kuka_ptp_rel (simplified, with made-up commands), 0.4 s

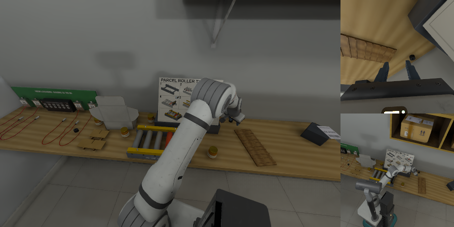R joints 112 42 84 -14 25 26, -234 -668 124, -28 -43 -86, 81 -59 3, 44. Torso joints 515. Base. Head -70 39. Camera -48 69 698, 26 -73 -63, -94 -34 0

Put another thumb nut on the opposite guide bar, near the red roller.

PTP_REL {A1 1.47, A2 12.19, A3 -18.68, A4 19.45, A5 6.46, A6 -34.34}
